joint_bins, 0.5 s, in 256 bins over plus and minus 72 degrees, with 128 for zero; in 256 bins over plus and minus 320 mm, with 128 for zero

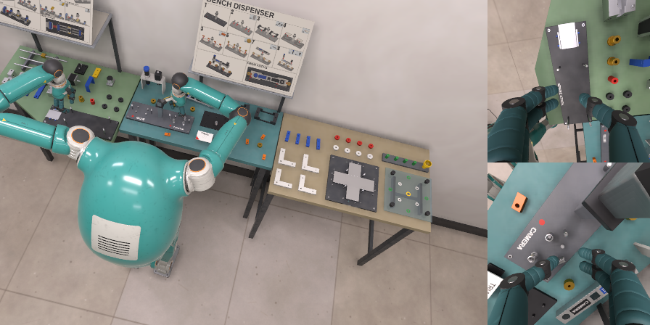R joints 107 45 -65 102 -94 92 -145, 495 -23 855, 6 7 -100, 71 70 9, 29, tips 0 -24 145, 12 23 146, -12 23 146. L joints 111 128 -72 133 -67 89 21, 314 406 948, 1 0 -100, 98 -18 1, 30, tips 0 24 146, 12 -23 146, -12 -23 146. Torso joints 372. Base. Camera -600 -367 2462, 49 -1 -87, 21 -97 13

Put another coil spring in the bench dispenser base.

129 126 128 122 132 136 195 31 128 130 128 128 127 127 128 126 128 128 128 128 128 128 128 128 60 128 128 128 128 128 128 128 128 128 128 128 128 128
